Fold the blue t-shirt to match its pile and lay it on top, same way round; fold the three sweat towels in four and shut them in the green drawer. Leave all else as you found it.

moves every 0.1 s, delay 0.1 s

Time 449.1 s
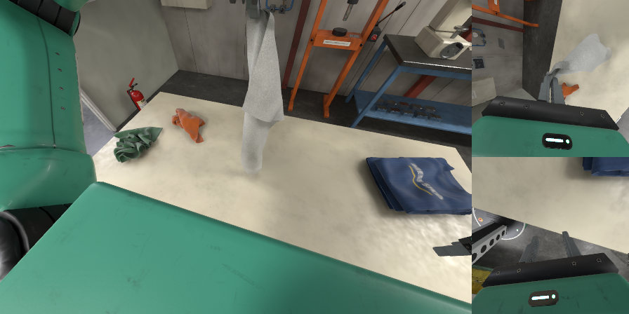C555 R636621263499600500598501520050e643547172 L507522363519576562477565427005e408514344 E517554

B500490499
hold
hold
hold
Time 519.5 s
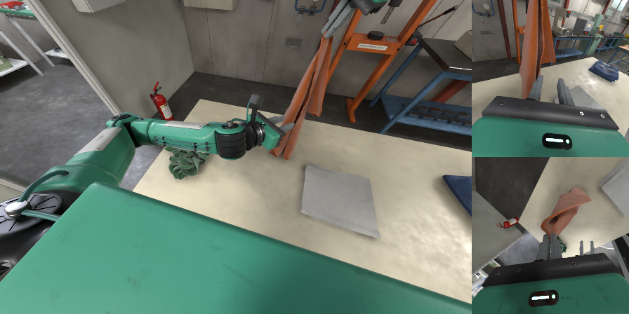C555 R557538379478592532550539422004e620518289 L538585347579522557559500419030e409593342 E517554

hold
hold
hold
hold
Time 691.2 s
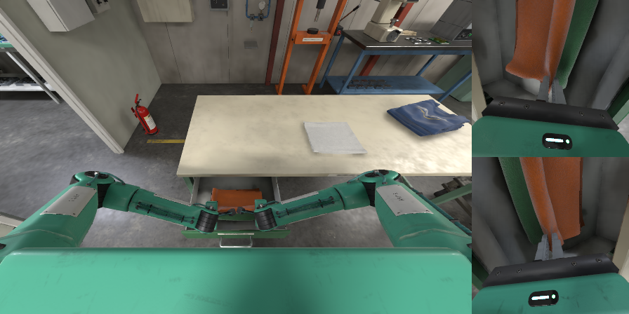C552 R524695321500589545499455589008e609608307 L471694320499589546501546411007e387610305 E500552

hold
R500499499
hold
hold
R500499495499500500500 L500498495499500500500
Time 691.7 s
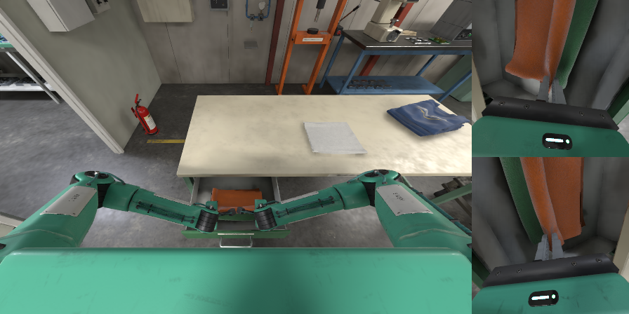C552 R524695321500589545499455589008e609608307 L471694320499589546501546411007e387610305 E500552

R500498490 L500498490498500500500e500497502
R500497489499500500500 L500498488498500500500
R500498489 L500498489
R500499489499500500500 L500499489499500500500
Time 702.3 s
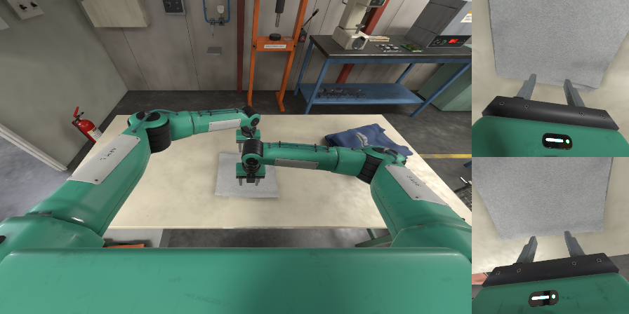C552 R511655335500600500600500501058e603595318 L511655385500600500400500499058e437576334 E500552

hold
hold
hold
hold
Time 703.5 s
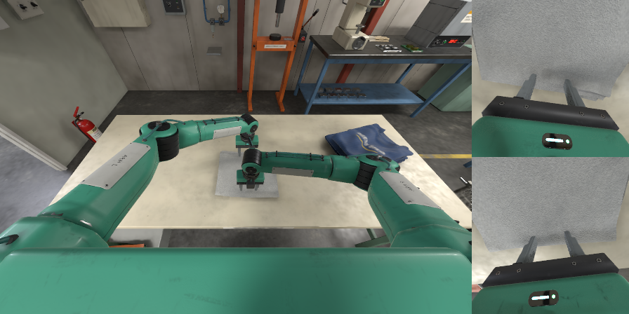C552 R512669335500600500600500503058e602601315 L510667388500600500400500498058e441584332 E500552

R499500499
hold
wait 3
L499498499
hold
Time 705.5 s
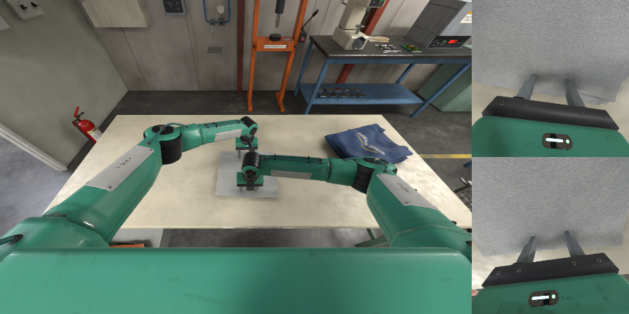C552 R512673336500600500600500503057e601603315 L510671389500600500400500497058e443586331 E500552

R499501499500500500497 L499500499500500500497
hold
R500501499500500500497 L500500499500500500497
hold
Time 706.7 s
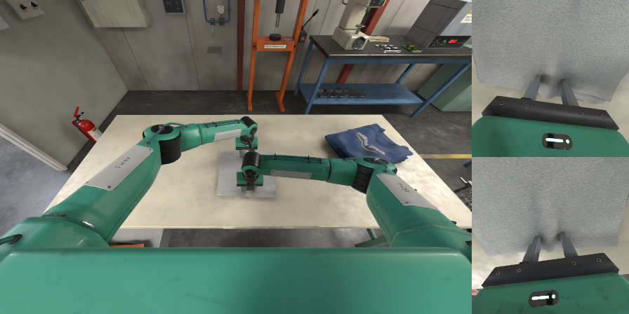C552 R512673336500600500600500503039e601603315 L510671389500600500400500497038e443586331 E500552

R500501499500500500497 L500500498500500500497
hold
R499501499500500500497 L499500498500500500497
hold
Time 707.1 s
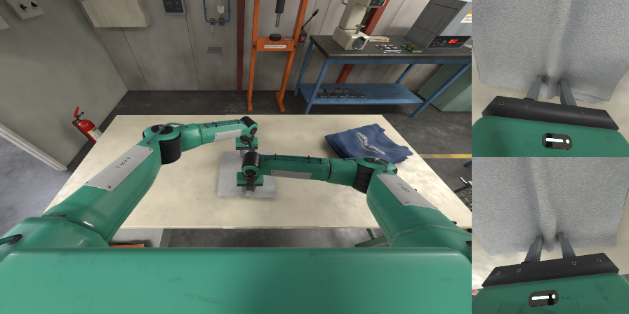C552 R512673336500600500600500503033e601603315 L510671388500600500400500497033e443586331 E500552

R500501499500500500497 L499500499500500500497
hold
R499501499500500500497 L500500499500500500497
hold
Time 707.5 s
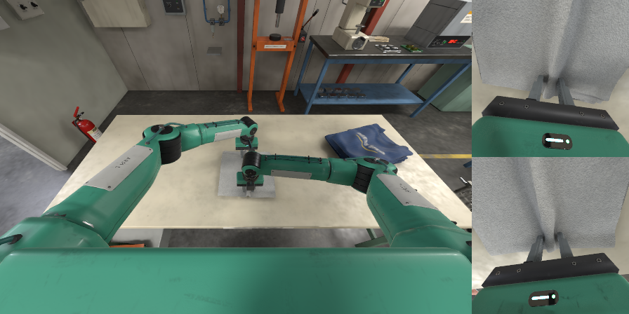C552 R512673336500600500600500503028e601603315 L510671389500600500400500497027e443586331 E500552

R500501499500500500497 L499500499500500500497
hold
R499501499500500499497 L499500498500500500497
hold
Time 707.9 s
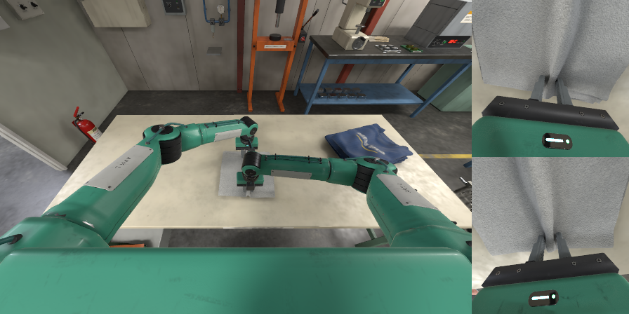C552 R512673336500600500600500503023e601603315 L510671389500600500400500497022e443586331 E500552

R500501499500500500497 L499500499500500500497
hold
R500501498500500500497 L500500499500500500497
hold
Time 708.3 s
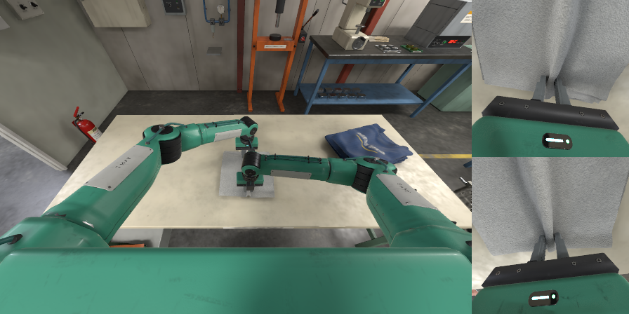C552 R512673336500600500600500503018e601603315 L510671389500600500400500497017e443586331 E500552

R500501499500500500497 L499500498500500500497
L499500498
R499501499500500500497
L500501499500500499497
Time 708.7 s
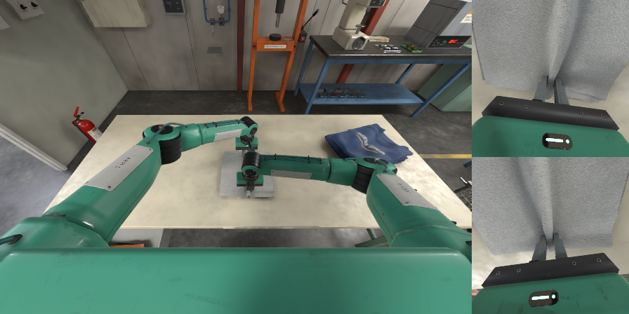C552 R512673336500600500600500503015e601603315 L510671388500600501400500497015e443586331 E500552

R500501499
Re499497502
hold
hold
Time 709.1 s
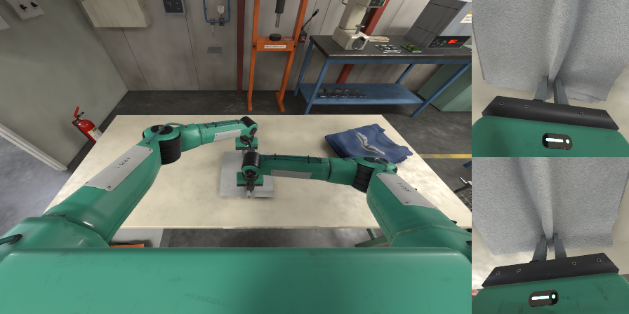C552 R512673336500600500600500503015e601603315 L510671389500600501400500497014e443586331 E500552

R500501499500500500495 L499500498500500500495
hold
hold
hold
R500501499500500499496 L500500499499500500496
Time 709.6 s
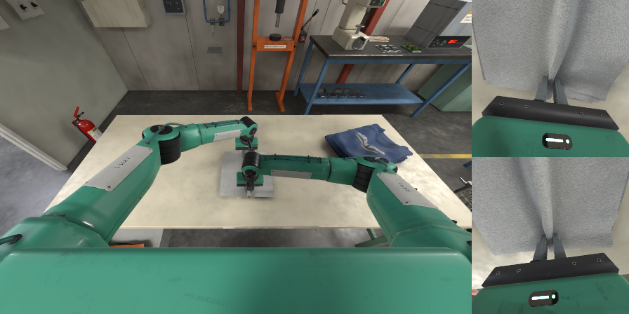C552 R512673336500600500600500503013e601602315 L510671388500600501400500497013e442586331 E500552

R500501499500500499504
R500501499500500500500 L500501499500500500504
hold
hold
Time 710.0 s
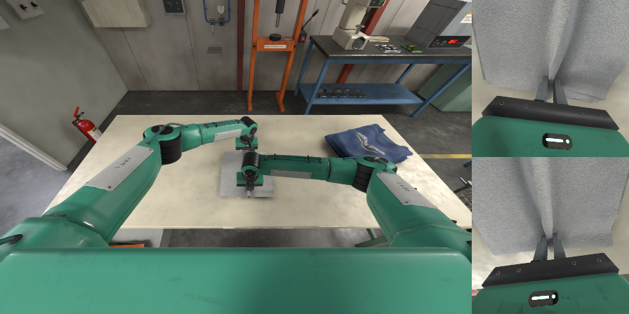C552 R512673336500600500600500503012e601602315 L511671389500600500400500497012e443586331 E500552

R500495499 L499495498
R500485499 L499486498e498489504
R500478499500500500504 L500479499e497486504
R500477498 L499476500
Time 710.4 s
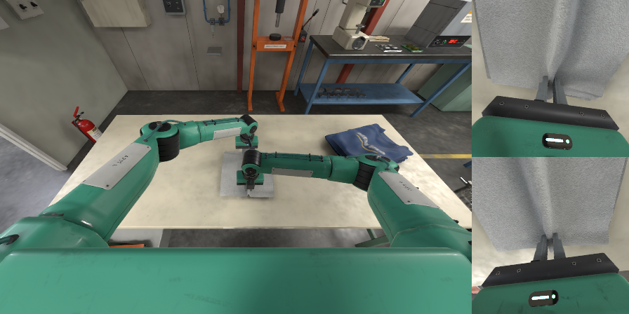C552 R512669336500600500600500502012e602601315 L510667388500600500400500497011e442584331 E500552

R499476498 L499476499500500500504
R499476499 L499476499
R499477498 L499477498
R499477498 L500476498
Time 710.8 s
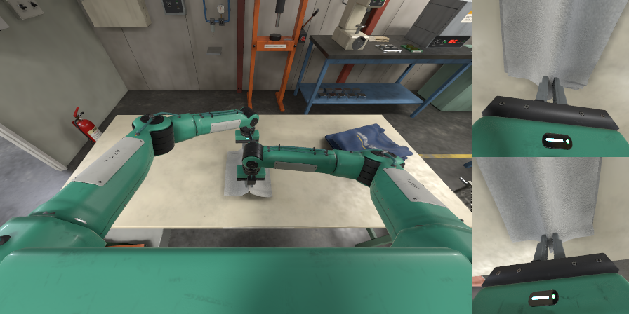C552 R512659335500600500600500503012e603597317 L510657388500600500400500498011e439579333 E500552

R499476498 L500476498
R500476497 L499476498
R500477497 L499477498e498487502
R499477498 L499477498e498485502
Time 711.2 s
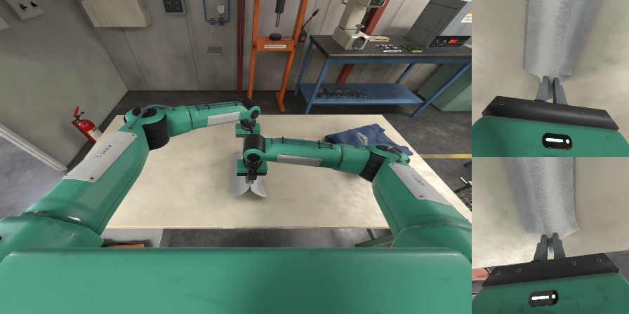C552 R512648335500600500600500503012e603593318 L510647387500600500400500497011e436573334 E500552

R499477498e499487506 L500476498
R499477497 L499476498
R499477497 L499476498
R499477498 L499477498
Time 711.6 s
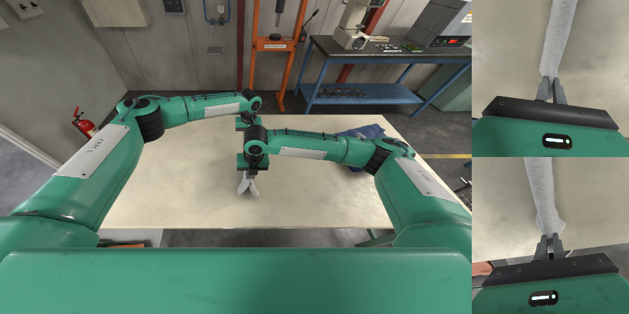C552 R512638334500600500600500503012e604588320 L510637387500600500400500498011e434567335 E500552

R499477498 L499476498
R499477497 L499477497
R499483497 L500483498
R500492498 L500492499
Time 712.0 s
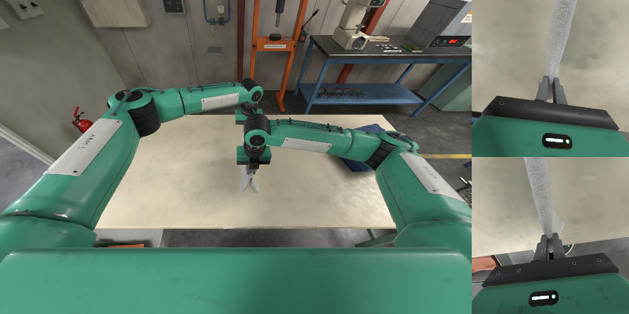C552 R512629334500600500600500502012e603584322 L510627386500600500400500498011e432562335 E500552

hold
L499499499
R499499499
hold
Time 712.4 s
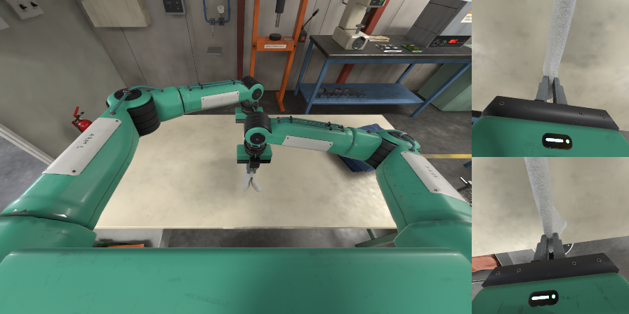C552 R512628334500600500600500502012e603583322 L510626386500600500400500498011e432561335 E500552

hold
R498499498
hold
hold
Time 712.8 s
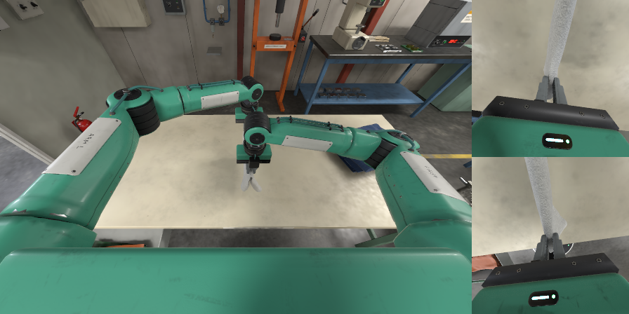C552 R512628334500600500600500503012e603583323 L510626386500600500400500498011e432561336 E500552

hold
hold
hold
hold
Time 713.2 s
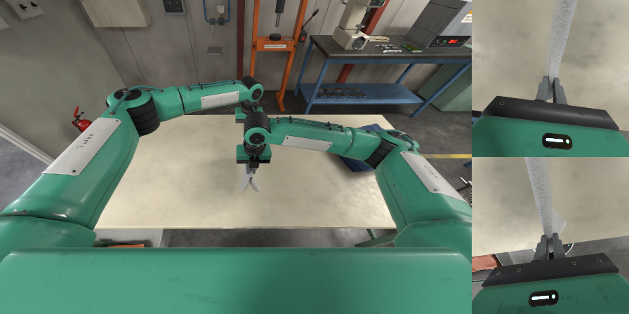C552 R512628334500600500600500503012e603583323 L510626386500600500400500498011e432561336 E500552

B498503500
B496509500
B493516500
B489523500
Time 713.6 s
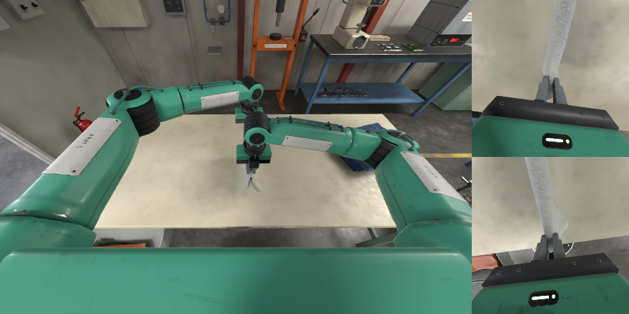C552 R511628333500600500600500502012e603583323 L510626386500600500400500498011e432561335 E500552

B486529500
B484535500
B482540500
B479545499
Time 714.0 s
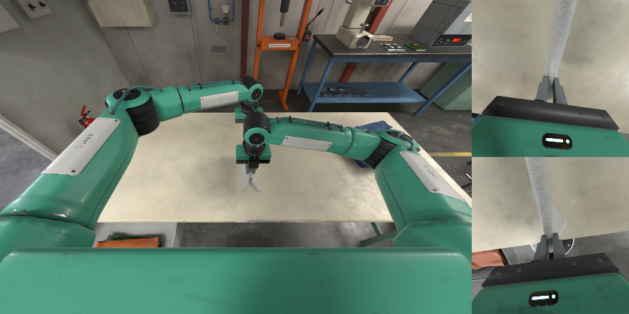C552 R511628333500600500600500503012e604583324 L510626386500600500400500498011e434561336 E500552

B477549500
B475553500
B474557500
R499499499 L499499499 B472560500
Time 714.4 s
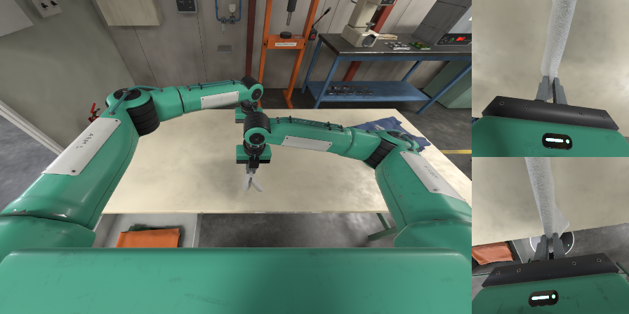C552 R511628333500600500600500502012e606583324 L510626386500600500400500498011e435561337 E500552

B471561500
B471563500
B471564500
B470564500
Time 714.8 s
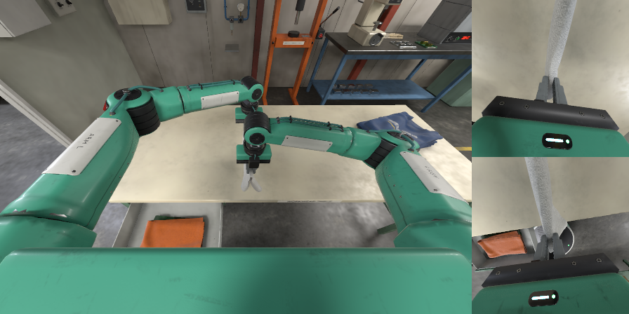C552 R512628334500600500600500502012e606583324 L510626386500600500400500498011e436561337 E500552

B470563500
B471562500
B473559500
B474557500
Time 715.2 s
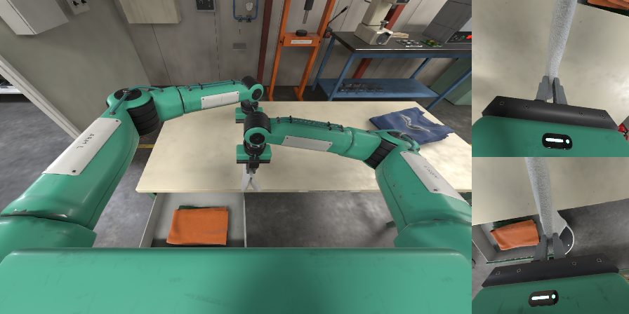C552 R512628334500600500600500502012e607583324 L511626386500600500400500498011e436561337 E500552

B475553499
B477549500
B479546500
B481540500
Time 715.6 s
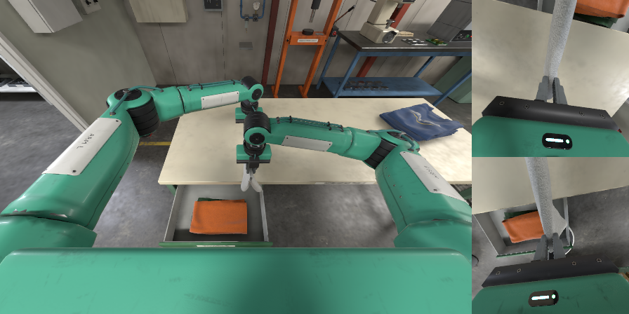C552 R512628334500600500600500502012e606583324 L511626386500600500400500498011e435561337 E500552

B483535500
B486529500
B490523500
B493516500
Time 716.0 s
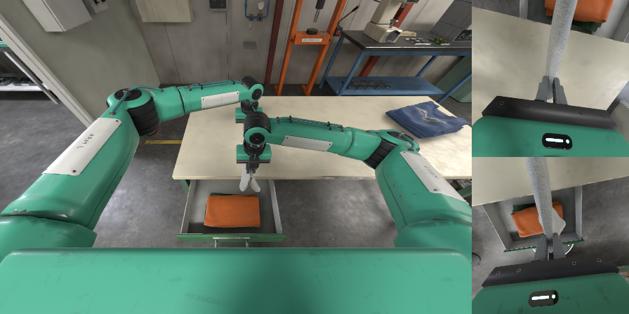C552 R512628334500600500600500502012e605583324 L511626387500600500400500498011e434561337 E500552

B495510500
hold
hold
hold
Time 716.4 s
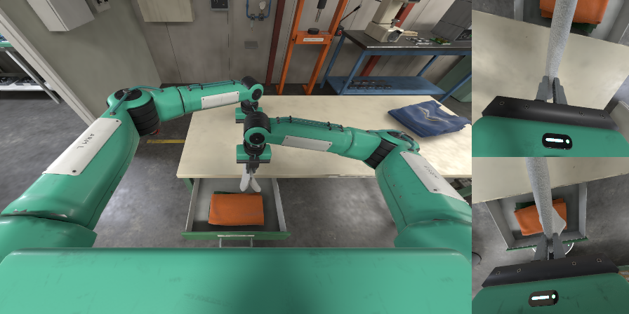C552 R512628334500600500600500502012e603583323 L511626386500600500400500498011e433561336 E500552

hold
hold
hold
hold
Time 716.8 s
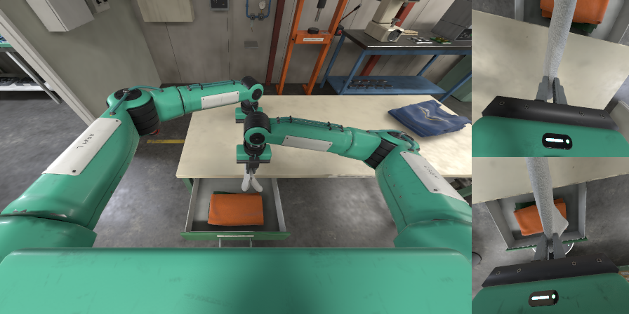C552 R512628334500600500600500502012e603583322 L510626386500600500400500498011e433561335 E500552

R503499497500494500500 L492499495500494500500
R507500495500488500500 L485500491500488500500
R508499495500486500500 L482500489500486500500
R507499495500486500500 L482499488500486500500
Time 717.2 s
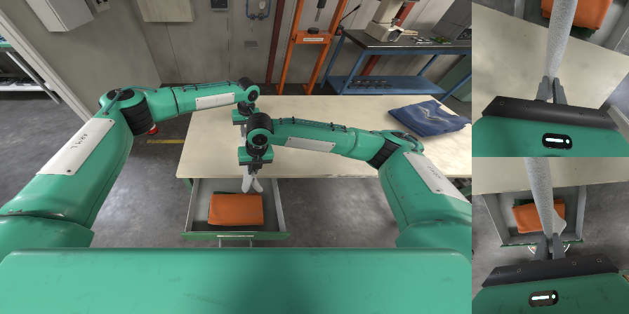C552 R514628332500600500599500514012e605583322 L506627384500600500401500486011e428561335 E500552

R508500495500486499500 L483499489500486500500
R508500494500486499500 L483500489499486500500
R508499495500486500500 L483500489499486500500
R507499497500486500500 L484500488500486500500e483498497
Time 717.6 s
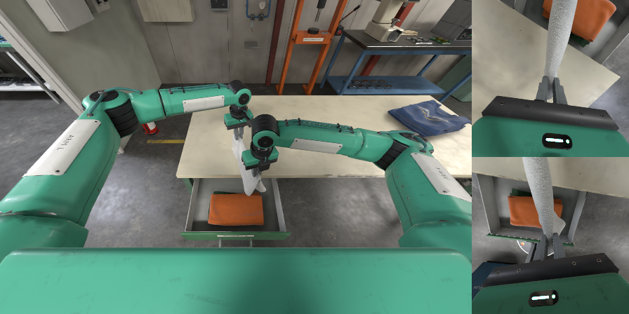C552 R517628331500600500594500535012e608582320 L499627379500600500406500465011e419562334 E500552

R506500498500486500500 L484499486500486500500e484498497
R506500498500486500500 L484499485500486501500e483499496
R506500499500486500500 L484500485500486500500e483499496
R505499500500487499500 L485500485499486500500
